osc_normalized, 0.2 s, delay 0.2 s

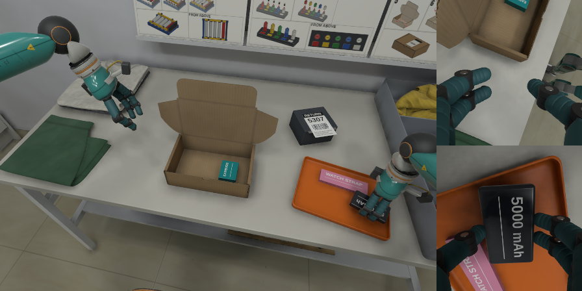R 534 -466 844, -1 -1 -100, -90 43 0, 51, tips 0 -34 145, 12 34 147, -12 34 146. L 549 200 1029, 1 -43 -90, -94 -32 14, 40, tips 0 29 146, 12 -28 147, -12 -28 147. Base. Camera 124 -123 1477, 64 14 -76, 21 -98 -1

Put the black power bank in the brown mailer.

[0.020, 0.254, 0.209, 0.001, -0.003, 0.127, 0.43, 0.000, 0.000, 0.000, 0.000, 0.000, 0.000, 0.000, 0.000, 0.000, 0.000, 0.000, 0.000, 0.000, 0.000, 0.000, 0.37, 0.000, 0.000, 0.000, 0.000, 0.000, 0.000, 0.000, 0.000, 0.000, 0.000, 0.000, 0.000]
